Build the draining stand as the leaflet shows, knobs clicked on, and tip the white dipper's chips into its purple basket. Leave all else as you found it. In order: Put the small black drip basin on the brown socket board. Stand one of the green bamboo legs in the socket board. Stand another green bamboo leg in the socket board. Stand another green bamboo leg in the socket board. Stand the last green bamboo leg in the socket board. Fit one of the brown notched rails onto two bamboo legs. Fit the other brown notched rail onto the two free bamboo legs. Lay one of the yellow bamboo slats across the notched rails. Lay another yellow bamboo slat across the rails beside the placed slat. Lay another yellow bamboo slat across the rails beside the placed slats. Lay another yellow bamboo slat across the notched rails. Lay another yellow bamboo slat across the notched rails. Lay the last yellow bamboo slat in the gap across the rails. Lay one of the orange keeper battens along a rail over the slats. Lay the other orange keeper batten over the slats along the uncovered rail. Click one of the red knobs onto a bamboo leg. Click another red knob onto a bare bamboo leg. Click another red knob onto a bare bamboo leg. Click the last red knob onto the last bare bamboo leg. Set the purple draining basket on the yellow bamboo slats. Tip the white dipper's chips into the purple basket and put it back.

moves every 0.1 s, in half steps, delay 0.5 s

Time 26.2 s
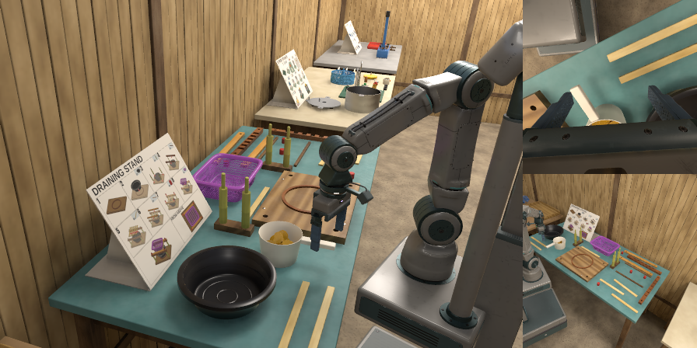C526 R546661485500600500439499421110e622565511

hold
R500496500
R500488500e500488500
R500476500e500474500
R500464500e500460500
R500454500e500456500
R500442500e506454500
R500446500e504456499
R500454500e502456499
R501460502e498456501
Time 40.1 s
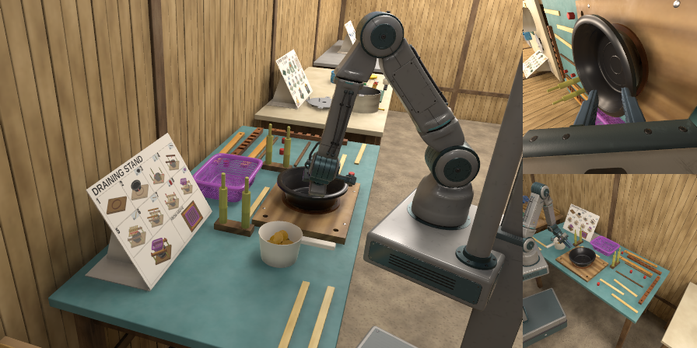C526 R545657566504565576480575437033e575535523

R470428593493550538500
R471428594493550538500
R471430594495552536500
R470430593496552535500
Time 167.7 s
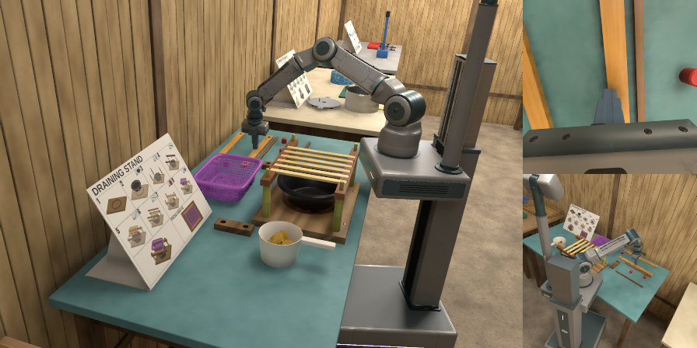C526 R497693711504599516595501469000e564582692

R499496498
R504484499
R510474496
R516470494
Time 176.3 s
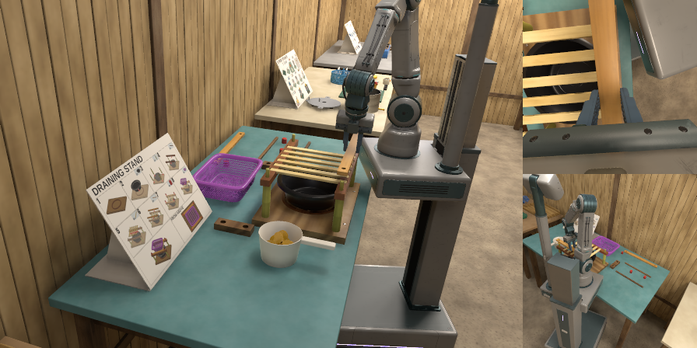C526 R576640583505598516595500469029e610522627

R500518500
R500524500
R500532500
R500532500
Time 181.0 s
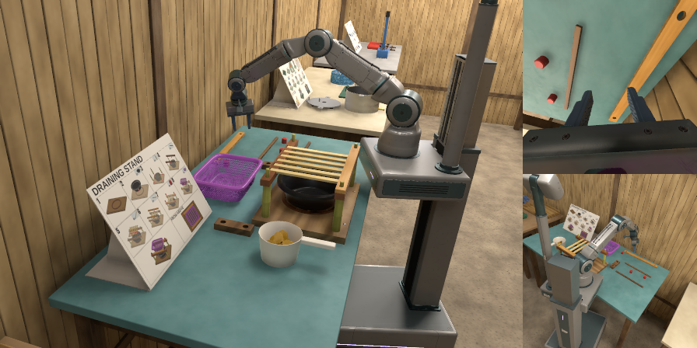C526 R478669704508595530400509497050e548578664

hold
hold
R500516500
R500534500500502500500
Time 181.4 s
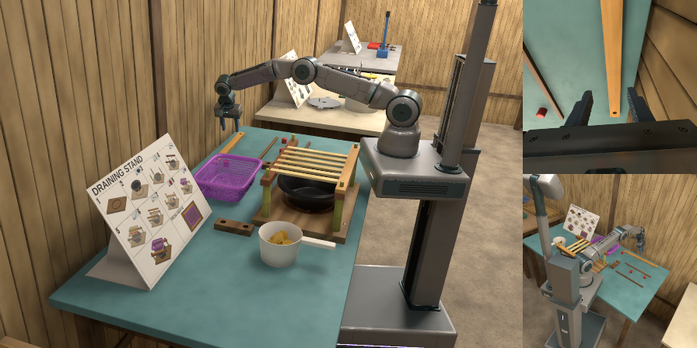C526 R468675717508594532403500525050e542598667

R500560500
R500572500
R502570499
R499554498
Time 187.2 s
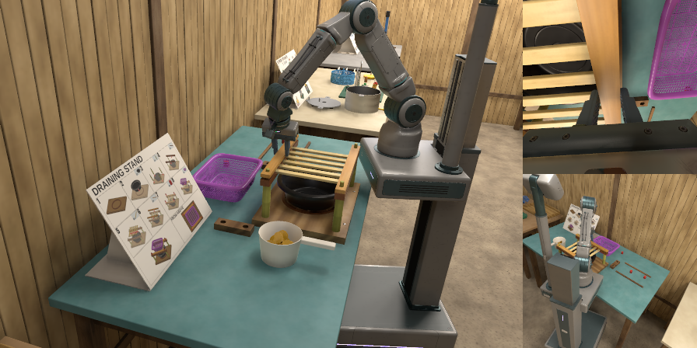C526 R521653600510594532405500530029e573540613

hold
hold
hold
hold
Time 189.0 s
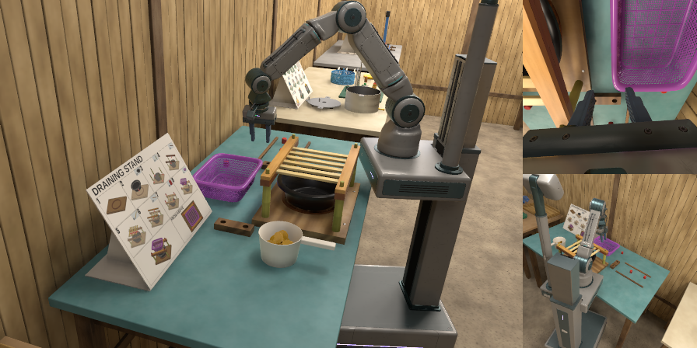C526 R499652627506598519402502521044e566543630

R439542577490492504500
R441540578488490505500
R442542577488492505500
R447544570490492504500
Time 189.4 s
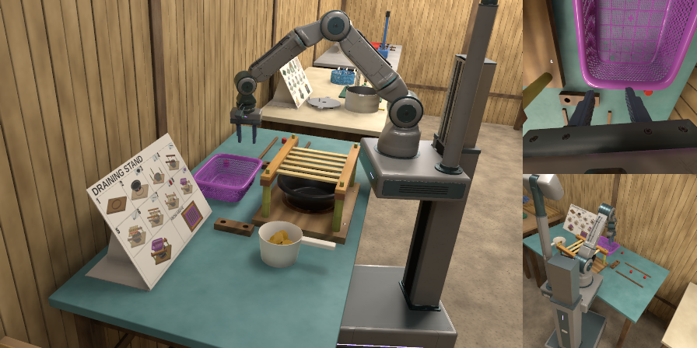C526 R487660644503599511401502514044e558553643

R458540552493494501500
R472530535496496501500
R488516516
hold
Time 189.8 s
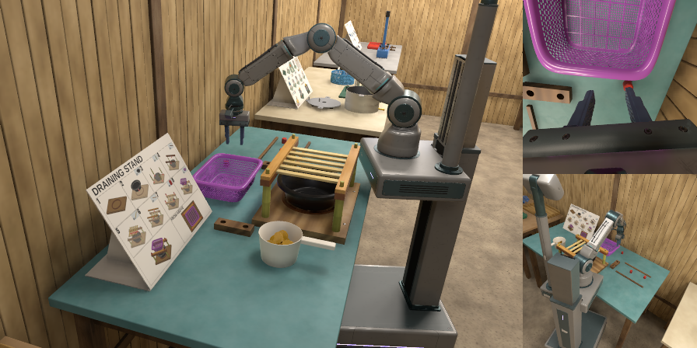C526 R474668660500600503400500508044e550566654

hold
hold
R500516500
R500534500
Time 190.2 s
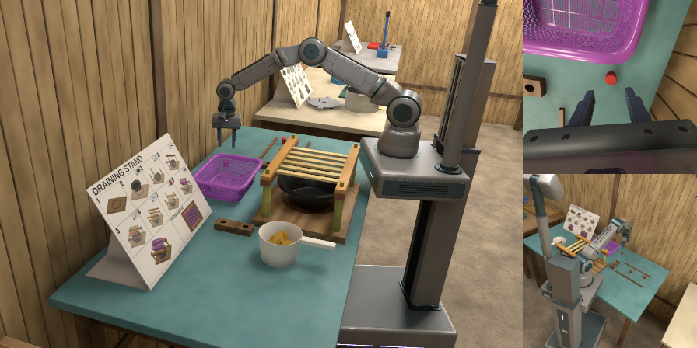C526 R468675668500600499400500505044e546577660

R500560500498500501500
R500570500e486540512
R503568500e488540513
R500554500
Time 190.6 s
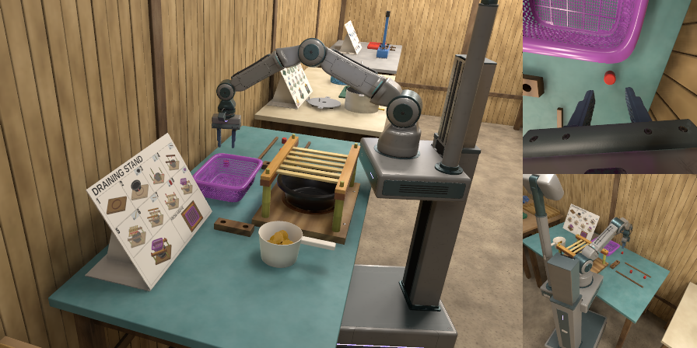C526 R468676668499600499400499505044e546577660

R500538500
R500526500
R500512500
hold
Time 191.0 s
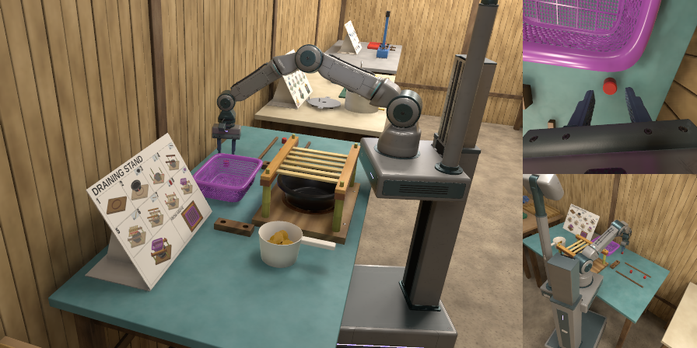C526 R468689668499600499400499505044e544585662

hold
hold
R500500500500500500460
R500500500500500500460
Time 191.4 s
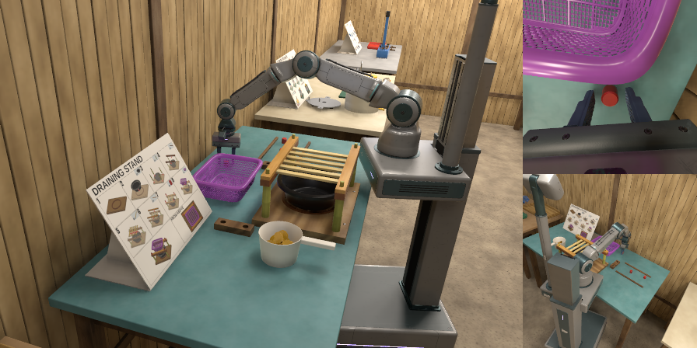C526 R468695668499600499400499505044e542588662

R500500500500500500460
hold
R500500500500500500474
hold
R500486500
R500464500
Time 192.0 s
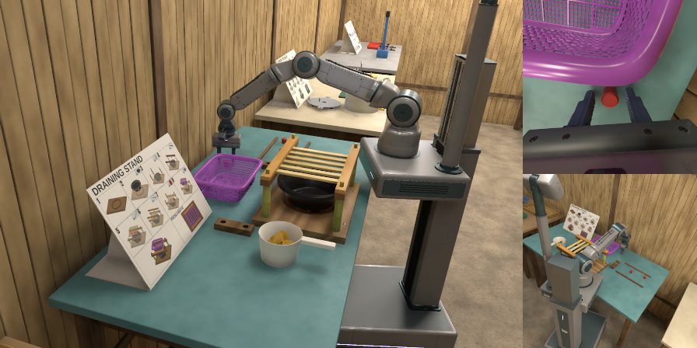C526 R468695668499600499400499505026e542588662

R500434500
R502408499
R507396483
R517404459
R526426429
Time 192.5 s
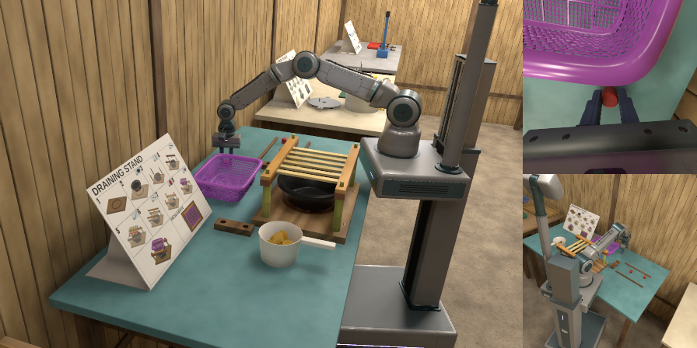C526 R468693668499600499400499505023e543586662

R535448409e527434461
R538464398e524442458
R538468395e524448455
R538468395e523452451
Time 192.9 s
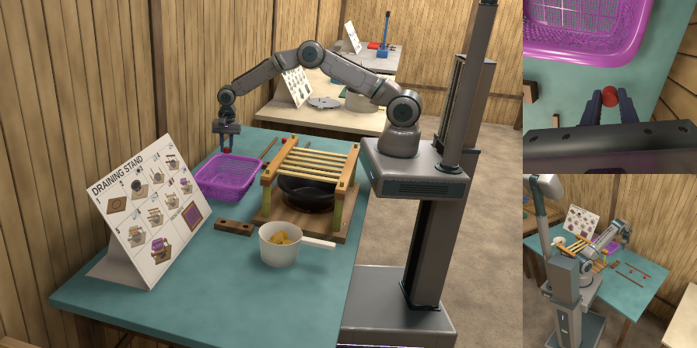C526 R469675666498600499400498505023e548573659

R540468396e523456451
R538468398e523460451
R538468398e525464452
R538468395e525468452
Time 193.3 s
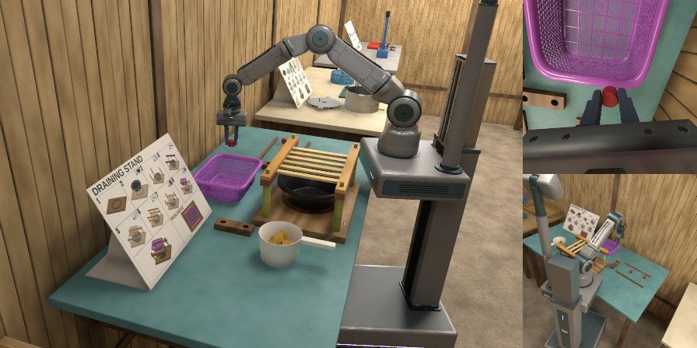C526 R476665647499600499400499505023e553560650

R540468396e525470452
R540468396e525474452
R538468398e523476453
R540468396e522480455
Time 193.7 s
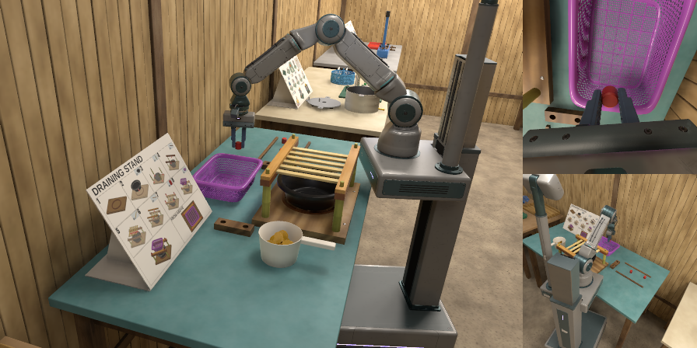C526 R484658626499600499400499505023e558552640

R540468396
R540470396
R538470395
R538472398
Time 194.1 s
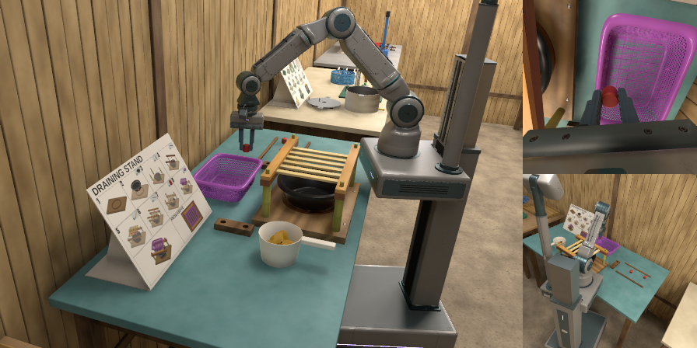C526 R492652605499600499400499505023e563546630

R538476398
R533482410
R526492432
R515498460
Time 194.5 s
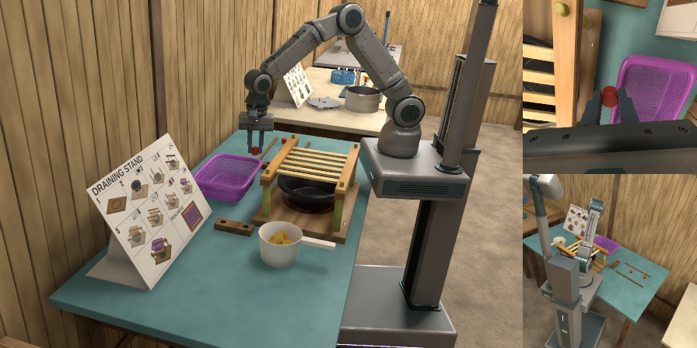C526 R500645583499600499400499505023e568543620

R507498483
R502498496
hold
hold
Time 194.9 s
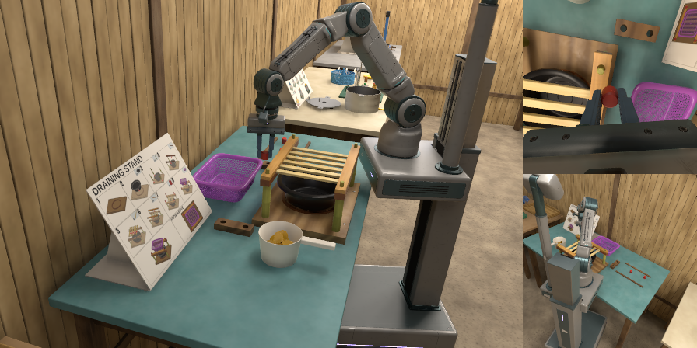C526 R508641564500600499400500505023e570542612

hold
R498514501e490508504
R498526501502500499500
R498530501
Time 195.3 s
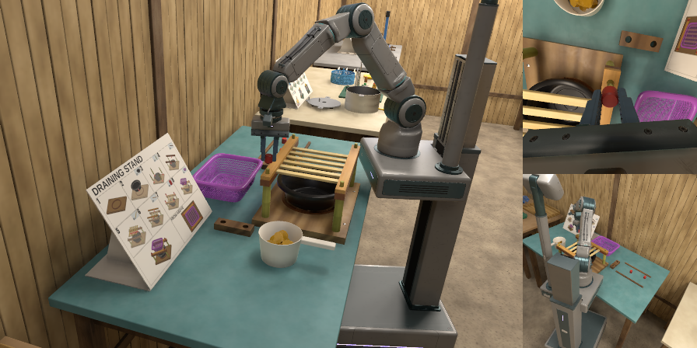C526 R509641560500600499400500505023e570542611

R500522500
R500516500
R500516500
R500520500
R500524500
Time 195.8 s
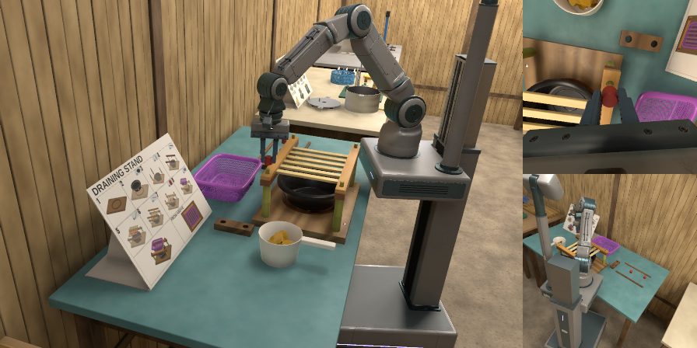C526 R509644560500600499400500505023e568544611

R500526500
R500524500
R501520502
hold
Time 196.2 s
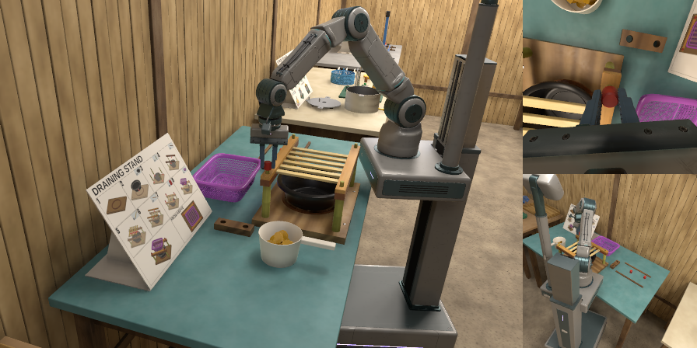C526 R509648560500600499400500505023e567546610

R501510502
R501502502
R500498500
R500494500
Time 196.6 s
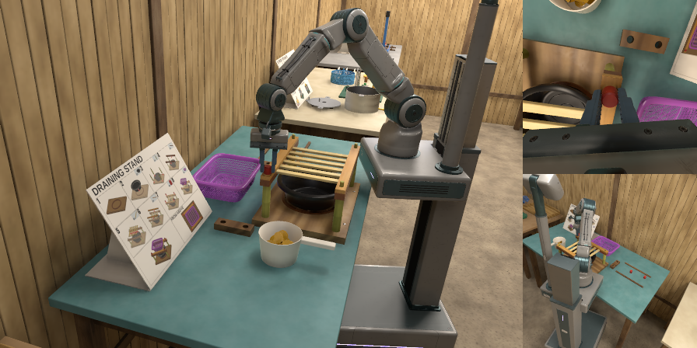C526 R509650560500600499400500505023e566546609

hold
hold
hold
hold
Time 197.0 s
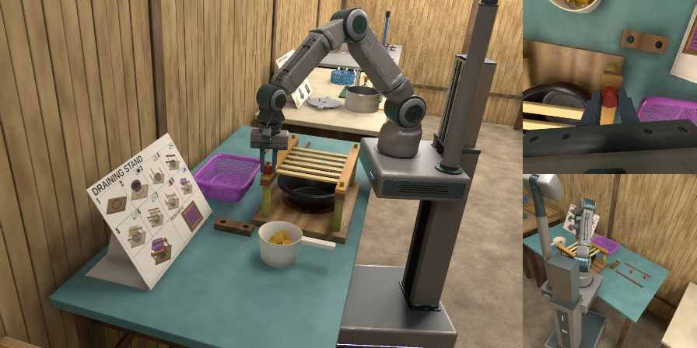C526 R509651560500600499400500505023e566546609

R500494500
R500492500
hold
hold
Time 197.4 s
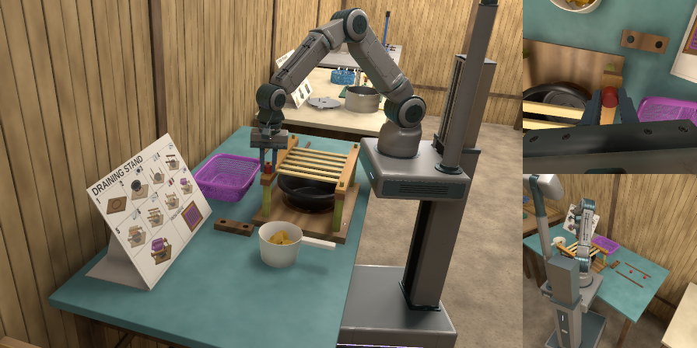C526 R509650560500600499400500505023e566546609

hold
R501502502
R501506502
R501508502
R500508500
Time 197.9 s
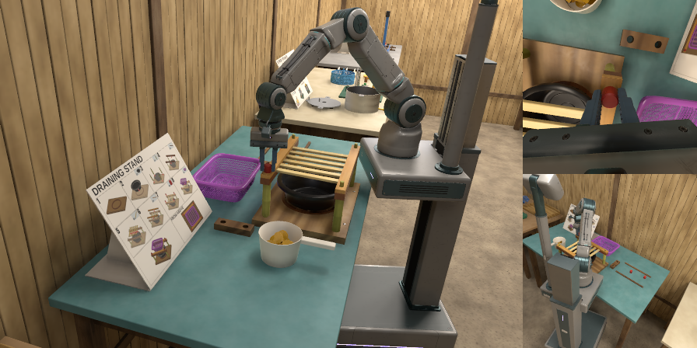C526 R509649560500600499400500505023e567546609

hold
hold
R498502501500500500515
hold
hold
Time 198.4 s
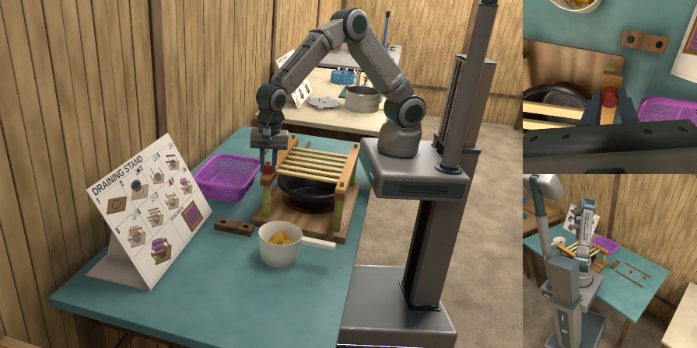C526 R509651560500600499400500505023e566546609

hold
hold
hold
R501476502500500500506
R502454511
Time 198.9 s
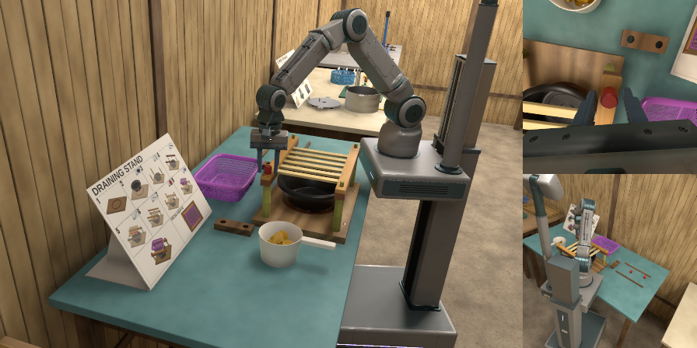C526 R509651560500600499400500505038e566546609

R508444549
R512456590e536458556
R515476620e538458568
R515494630e537466563
R518504633e537470558
R518502633e537474555
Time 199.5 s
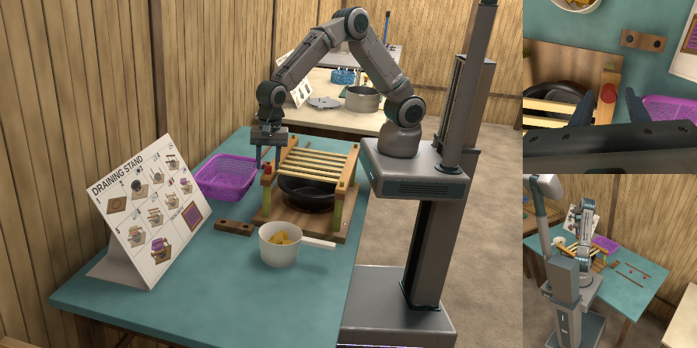C526 R509645562500600499400500505044e570542612

R518502636
R518504636
R516504634
R518504633
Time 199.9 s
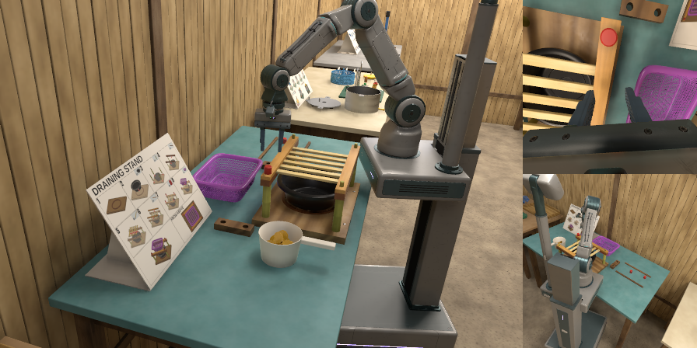C526 R512641586500600499400500505044e578535625

R516504634
R516508634
R517524632e505504551
R515540627
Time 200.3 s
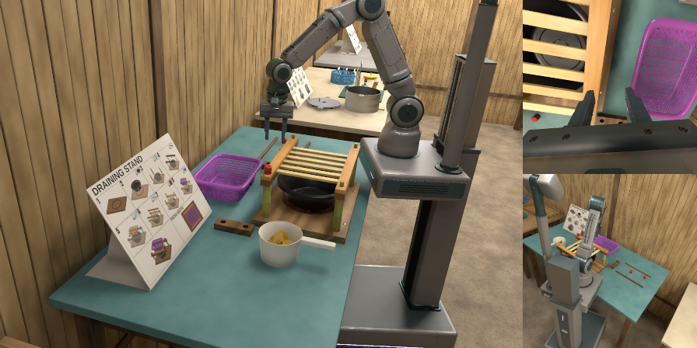C526 R515642614500600499400500505044e585531635

R514552623
R515558620
R516562619
R517562620
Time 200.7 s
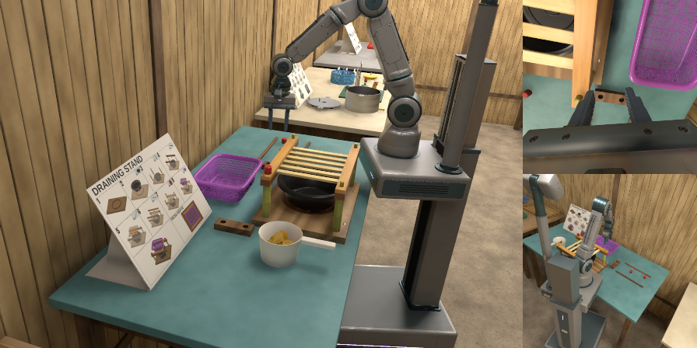C526 R519643641499600500400499505044e588530644

R515562620
R515562617e483544578
R515560614
R514556607
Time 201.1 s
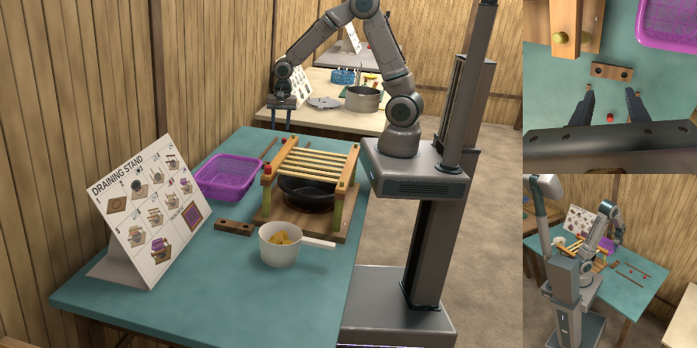C526 R522654666500600500400500505044e584535656

R511542583
R508528554
R504514526
hold
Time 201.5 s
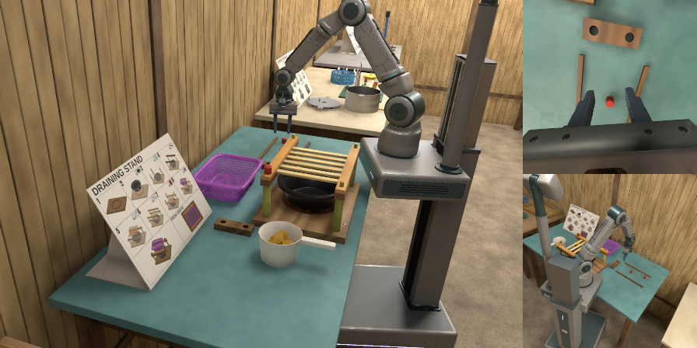C526 R524667690500600500400500505044e580544671

R500500500
hold
R500502500
R499516498
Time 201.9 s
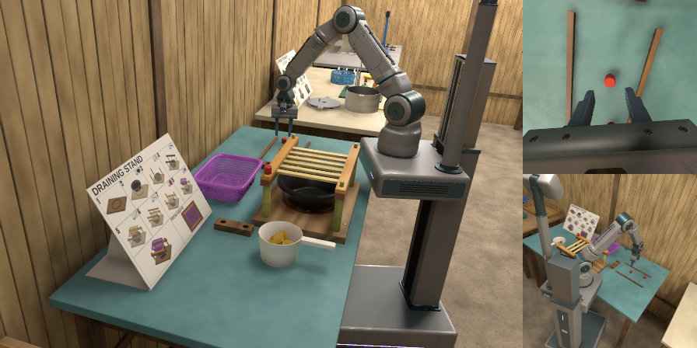C526 R526675706499600500400499505044e579550679

R499534498
R500556500
R500570500
R500568500
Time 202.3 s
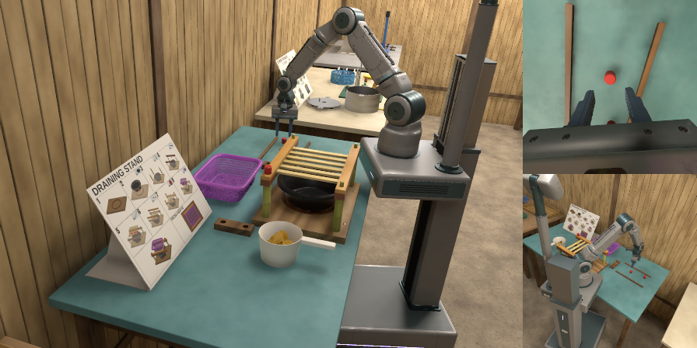C526 R527675706499600500400499505044e579551679

R500554500
R500538500
R500526500
R500514500
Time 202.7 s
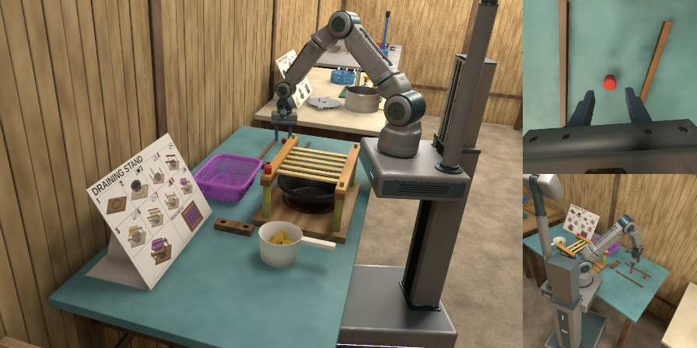C526 R526685706499600500400499505044e574556682

hold
hold
R502500499498498501460
R500500500498498501460
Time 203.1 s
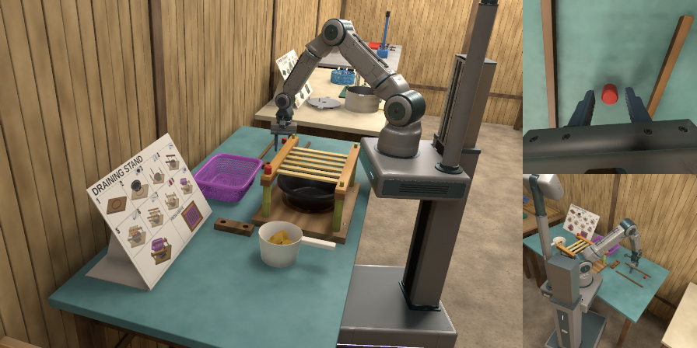C526 R526694706499600500400499505044e570562684

R500500500500500500468
hold
R500496497
R502478496
R502456487
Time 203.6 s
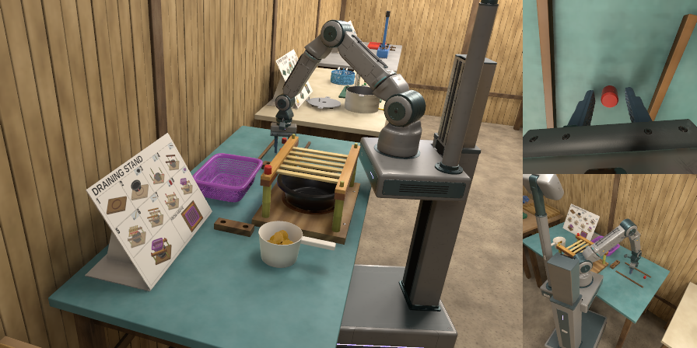C526 R526695706499600499400499504023e570563685

R502434466e528448471
R504424444
R507422425
R507426417
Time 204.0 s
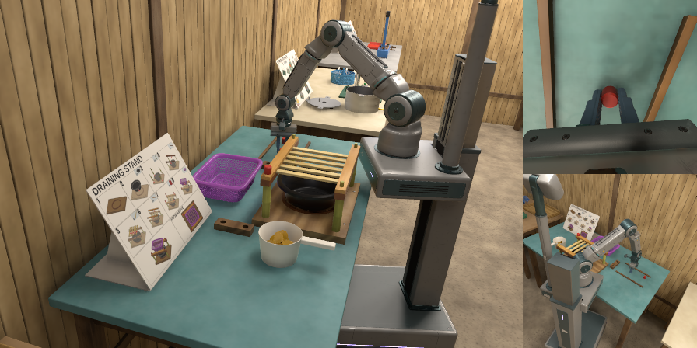C526 R526694706499600500400499505022e571562684

R507428414
R509430416
R507430414
R509430413
